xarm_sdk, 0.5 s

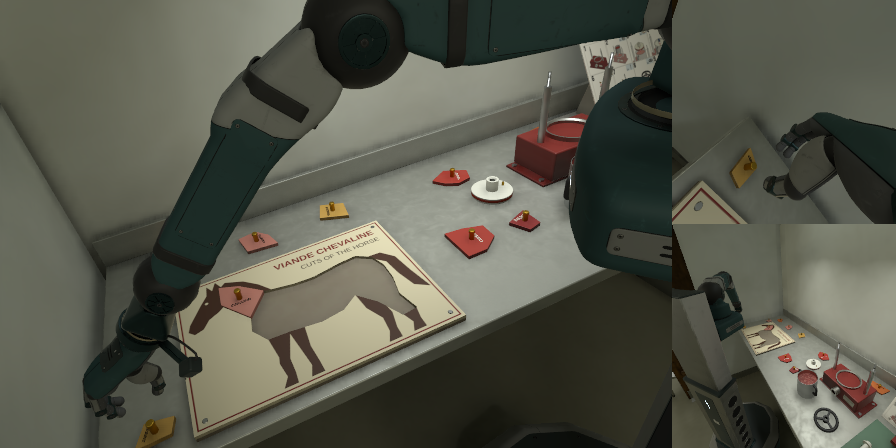R 646 418 104, 21 -16 -96, 58 82 0, 40, tips 15 20 124, 24 74 126, 6 74 125. Base. Camera 132 556 637, 49 -66 -57, -85 -51 -14
arm.set_servo_cartesian([646.0, 417.6, 103.9, -179.8, 15.3, 144.9])
arm.set_gripper_position(351)
arm.move_thumb(14.9, 19.5, 124.4)
arm.move_index(23.6, 74.3, 125.7)
arm.move_middle(6.4, 74.1, 125.4)
base.move(0.0, 0.0, 0.0)

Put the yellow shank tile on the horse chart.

arm.set_servo_cartesian([639.8, 437.2, 104.3, -174.9, 14.4, 149.0])
arm.move_thumb(14.9, 18.9, 124.6)
arm.move_index(23.6, 73.8, 125.6)
arm.move_middle(6.4, 73.8, 125.0)
base.move(0.1, 0.0, 0.0)
